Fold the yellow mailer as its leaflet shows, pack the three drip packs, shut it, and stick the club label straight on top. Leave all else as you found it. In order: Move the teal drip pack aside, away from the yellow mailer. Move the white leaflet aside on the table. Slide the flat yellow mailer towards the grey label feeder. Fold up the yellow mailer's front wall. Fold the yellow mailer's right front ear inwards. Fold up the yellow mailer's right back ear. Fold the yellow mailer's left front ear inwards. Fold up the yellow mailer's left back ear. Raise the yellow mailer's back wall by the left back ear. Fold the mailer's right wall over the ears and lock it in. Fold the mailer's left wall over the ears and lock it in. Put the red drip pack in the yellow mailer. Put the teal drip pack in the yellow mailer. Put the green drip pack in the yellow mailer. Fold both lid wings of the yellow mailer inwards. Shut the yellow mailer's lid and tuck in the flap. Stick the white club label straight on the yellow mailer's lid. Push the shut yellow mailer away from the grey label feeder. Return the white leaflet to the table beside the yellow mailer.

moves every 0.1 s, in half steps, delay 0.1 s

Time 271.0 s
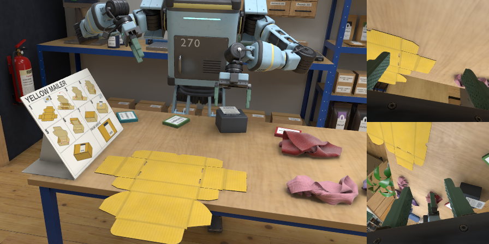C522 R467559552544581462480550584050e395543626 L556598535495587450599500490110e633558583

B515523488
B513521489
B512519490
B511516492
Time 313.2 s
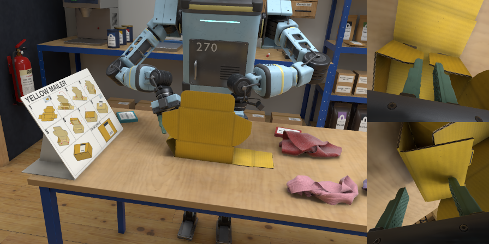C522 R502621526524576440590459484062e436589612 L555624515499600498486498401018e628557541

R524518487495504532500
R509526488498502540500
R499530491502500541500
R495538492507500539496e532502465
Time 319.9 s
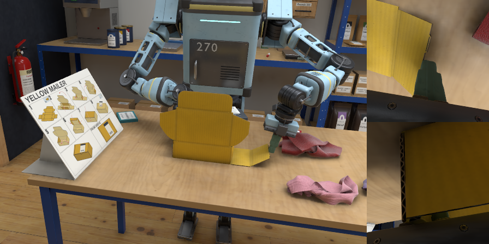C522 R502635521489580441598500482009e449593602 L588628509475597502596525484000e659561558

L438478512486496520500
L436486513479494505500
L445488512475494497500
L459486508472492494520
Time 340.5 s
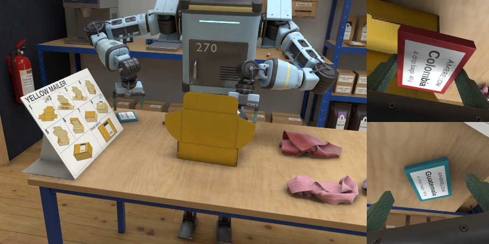C522 R445622591489594532406500466110e404544628 L560612518493594466597499477084e640569551

hold
hold
L499500502
R492516516 L482502502e485496495
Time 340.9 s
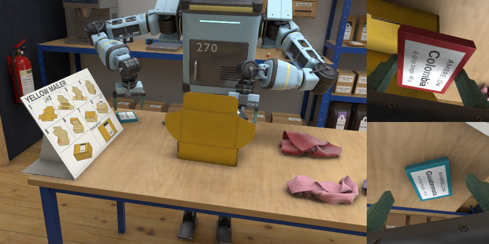C522 R445622591489594532406500466110e404544629 L561612518492594466597500477084e640569551

R481542546499498502500 L451504501e454502485
R476560561 L425506500e430510481
R479564552 L419510500e423514485
R487552529 L423512495e426510488
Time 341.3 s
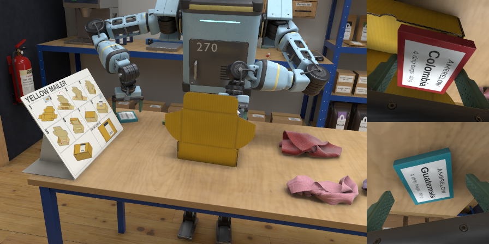C522 R441633601488594532406500465110e404543635 L547613518492594467597500477084e627571547

R495540515 L428522488e430508494
R497526508500500500472 L443540488e444514501
R499510504 L470556493e473520509
L490572498e492526516
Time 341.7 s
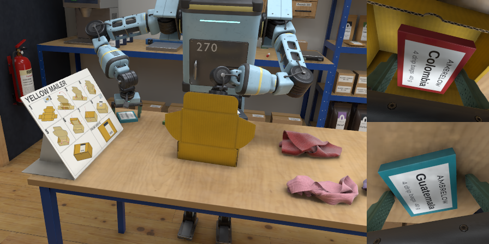C522 R440639603488594532406499465095e404545635 L535622516493594467597499477084e615574547

L496574499e496526518
L496562499
L498544499
R502504501501500498497 L502524501
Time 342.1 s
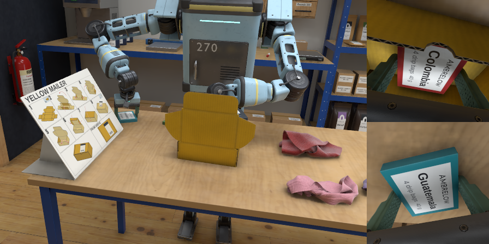C522 R440639603488594532406499465084e404545635 L535634515493594467597499477084e614578550

L502510501
L500502500500500500515
hold
hold
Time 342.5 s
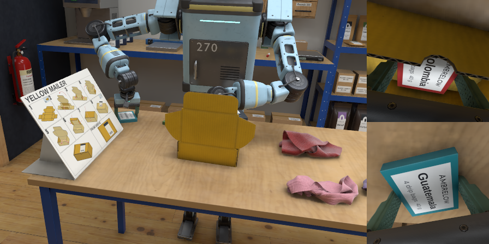C522 R440639603488594532406499465084e404545635 L535636516492594467597500477091e614579551

hold
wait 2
R502478501 L502464505
R507454498501506498500 L505428510
R530452475500542500500 L507414511
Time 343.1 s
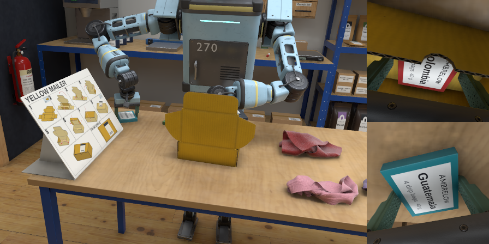C522 R440636603488594532406500466084e404543636 L535631516492594466597500477099e615577549

R560464452501578498500 L517424512e517472483
R572470437503596499500 L540438508e539472487
R573470435503598499500 L559450502502502501460
R573470435500598500500 L563456491503524503460
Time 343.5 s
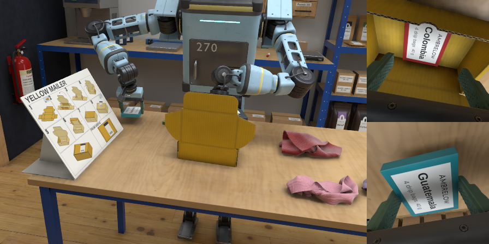C522 R453628593508594533403500523084e405545630 L541616519492594467597500476098e624572547

R572470437500598500500 L557458483502548505460
R571470434503600499500e504506476 L555460477502558507464
R570472432503600499500e504506476 L551460476504560508500
R565474432500596500500e506510477 L549460477504558508500
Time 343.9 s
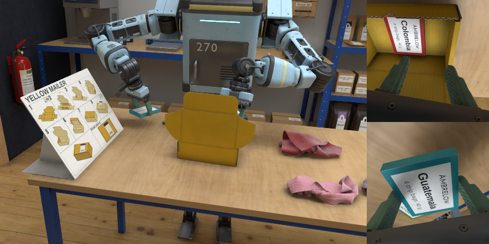C522 R468622579528594520443500582084e406547624 L554606515478594473583504445041e642563548

R561476437500590500500e509514476 L549460477502554507500
R555478441503586499500 L545464480501552504500
R553480443503584499500 L540468478501552504500
R554484441500584500500 L532472471501550503500
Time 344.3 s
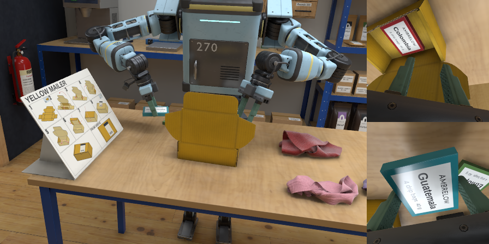C522 R482616565534594498508500600084e408551618 L564598511465593487554508416040e653555551

R551484442500582500500 L520480463499548497500
R551484442503584499500 L510482455495550496500
R552488440503586499500 L504484453493552495500
R552490438500588500500 L506482449494554494500
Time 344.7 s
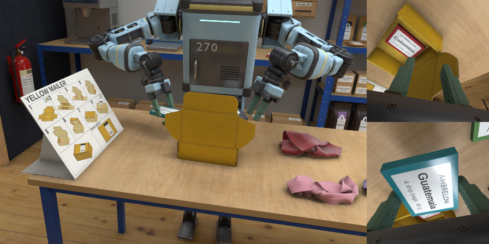C522 R492613554528594480558500581084e413558610 L568594504464593498525507403040e651553548

R555494437500592500500 L507482447494556494500
R556498433502596501500 L507484447493556495500
R558504434502600501500 L507488464495540496500
R556510440500596500500 L503496486497516497500
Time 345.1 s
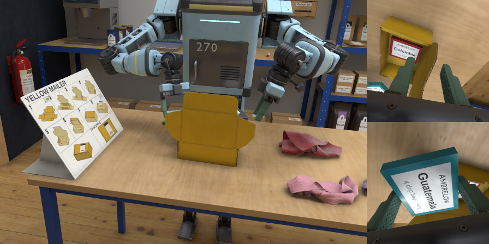C522 R505612538506594467599500516084e437573588 L569589491469595509480502402040e639548541

R538508461500564500500
R516504487500526500500
hold
hold
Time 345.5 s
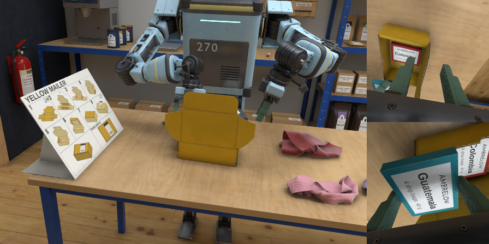C522 R512613531492594467597500477084e448577583 L570589490470595509477502403040e639547541

hold
hold
L503500499
L503500499
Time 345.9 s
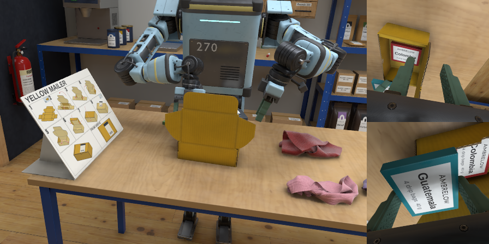C522 R512613531493594467597500478084e448577583 L570589491470595509477502403040e639547541

hold
hold
R530502483
R560506469
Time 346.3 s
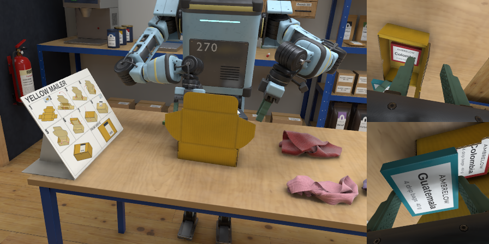C522 R514613530493594467598500478084e450577581 L570589490471595509477502403040e639547541

R575508463
R571510462
R564516459
R556526459
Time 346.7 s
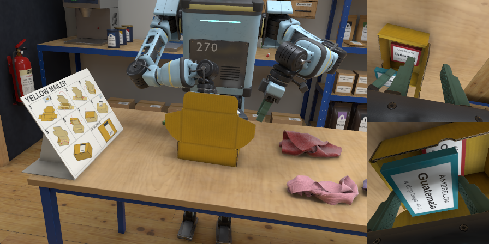C522 R529616522492594467597500478084e466577574 L570589490470595509477502403040e639547541

R534540472
R514552486e515510501
R502558494
R501554496
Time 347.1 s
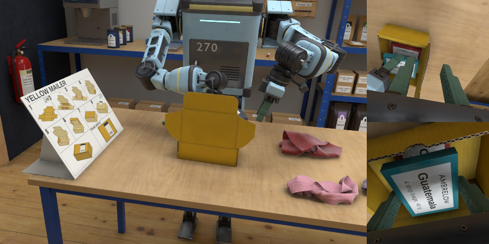C522 R534627517492594467598500478084e471579574 L570590490471595509477502403040e639548541

R501544498
R500532500
R500516500
R500504500500502500515
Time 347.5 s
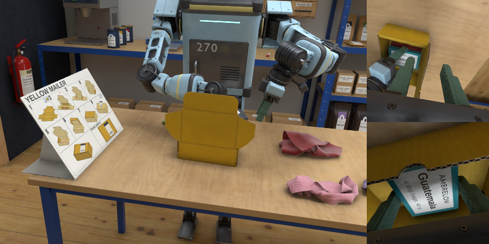C522 R534634517493594467598500478084e472582576 L570589490470595509477502403040e639548541

hold
hold
hold
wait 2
R502454507
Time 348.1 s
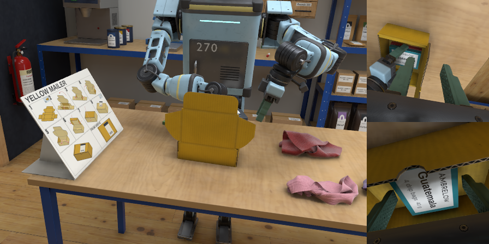C522 R534634517492594467597500477099e473582576 L570589490470595509477502403040e639548541

R500410517
R474408531e458476493
R446430542500494500511
R446456544498470499500
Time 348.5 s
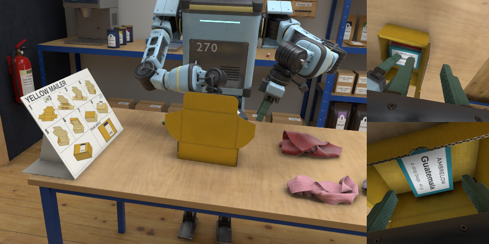C522 R533620521493594467597500477099e468578574 L570589490470595509477502403040e639548541

R462480541499446497500
R470492540499436496500
R472494541498432493500e414478537
R473498544498432493500e417474540
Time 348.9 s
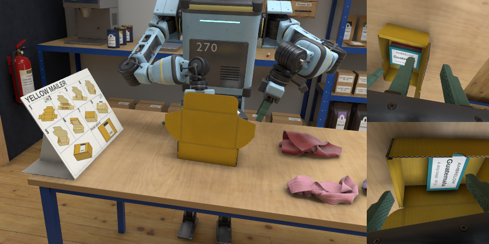C522 R522613531509594466598497517110e446574582 L570589490470595509477502403040e639548541

R473500544498434495500e425474541
R475502546498432495500
R474504548498432493500
R474506548498432493500
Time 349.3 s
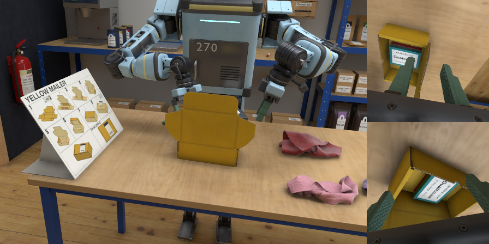C522 R517613541529592474577494563110e431569591 L570589490470595509477502403040e639548541

R477506547496434494500 L500500500
R477508547496434494500
R474510548498432495500
R473510550498432495500
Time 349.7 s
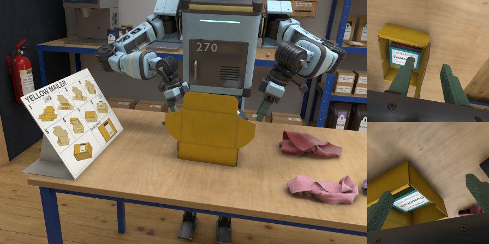C522 R511615551542590491537493593110e422564599 L570589490470595509477502403040e639548541

R473510550498432495500
R471512549496432494500e483482513
R471514549496432494500
R471514549498432495500
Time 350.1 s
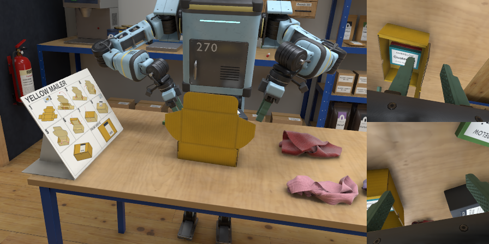C522 R505618562545588511486494599110e418561602 L570590490470595509477502403040e639548541

R471516551498432495500
R471516549498434495500
R471516549498434495500
R470518549498432495500
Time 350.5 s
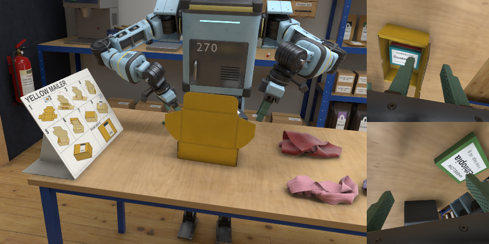C522 R498621573538587532440497580110e418561603 L570589490470595509477502403040e639548541

R471518545498436495500
R482510527497460497500
R495502509498486499500
R499500502
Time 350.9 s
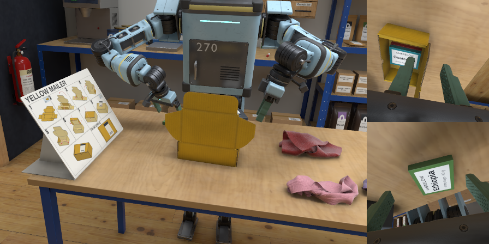C522 R493624581526587542415500552110e418561603 L570589490470595509477502403040e639548541

hold
R502504505e499496497
R514524533e500506506 Le504494501
R525546560
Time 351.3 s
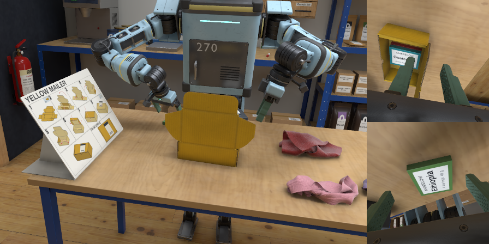C522 R494625582526587542415500552110e418561603 L570589490470595509477502403040e639547541

R527554561500498500500
R523550542
R516542525500500500500
R510534514
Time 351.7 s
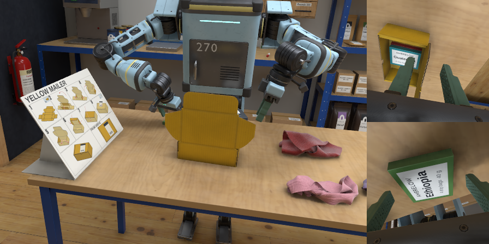C522 R499635593526587543414500551110e420568606 L570589490470595509477502403040e639547541

R504520508
hold
hold
R500502500500500500472
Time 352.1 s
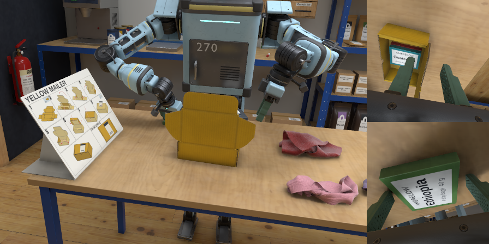C522 R500638595526587543414500552109e420569606 L570589490470595509477502403040e639547541

hold
hold
hold
hold
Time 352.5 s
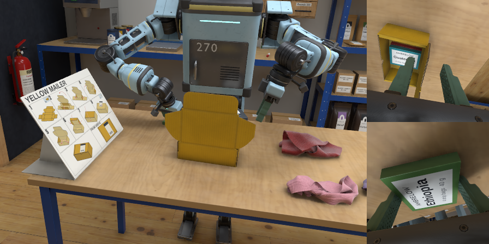C522 R500638595525587543414500551084e420569606 L570589490470595509477502403040e639547541

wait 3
R502476501
R501452498500506500500
R506452479500528500500
R509464458501554498500
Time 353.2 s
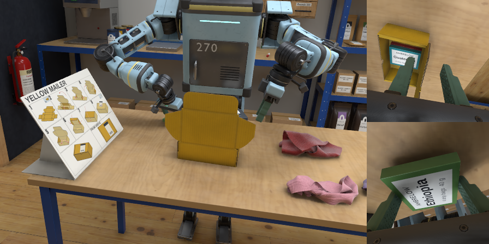C522 R500632594527587542417500555084e418566607 L570589490470595509477502403040e639547541

R510470448501566498500
R507470447500568500500
R505470444500568500500
R505470444500568500500
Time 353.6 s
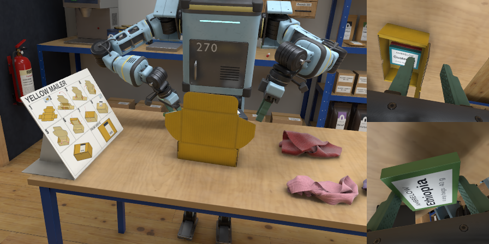C522 R502626583544587524453500588084e414563612 L570589490470595509477502403040e639547541

R505470444500568500500
R503472444500568500500e492488510
R503474444500566500500
R503474444501568498500
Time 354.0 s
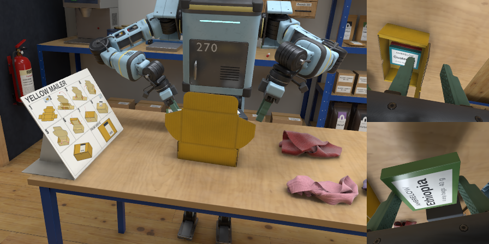C522 R503619571549587499501500600084e413561614 L570589490470595509477502403040e639547541

R505476444501568498500
R505478444500568500500
R505480444502568501500
R506482443502568501500
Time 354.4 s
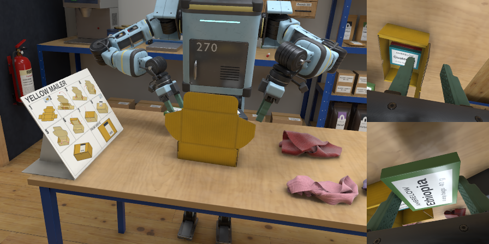C522 R504614558543587475550500586084e416565612 L570589490470595509477502403040e639547541

R508486443500568500500
R508488443500568500500
R509490446500568500500
R513494447500568500500
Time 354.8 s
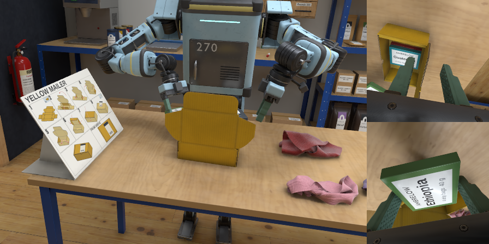C522 R506611546525587457586500550084e426574603 L570589490471595509477502403040e639547541

R515500448500568500500
R516504450500568500500e581538447
R519510454500566500500e585532448
R521512461500562500500
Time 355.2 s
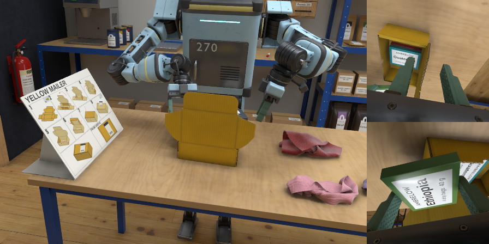C522 R509611535501586450600500501084e443583592 L570589490471595509477502403040e639547541

R515508478500540500500
hold
hold
hold
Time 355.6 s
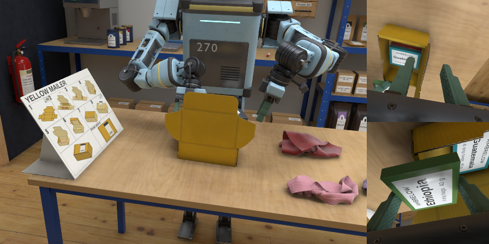C522 R512612530489586451597500477084e451586589 L570589490470595509477502403040e639547541

hold
hold
R545506480
R589514460
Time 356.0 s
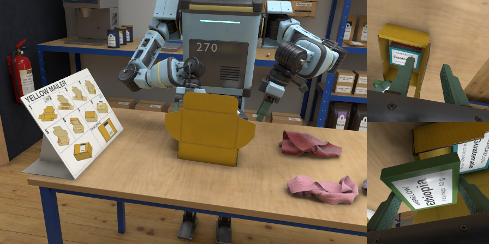C522 R512613530489586451597500477084e454586588 L570589490470595509477502403040e639547541

R605522445e599498451
R593534442e589492460
R557552459
R524568481
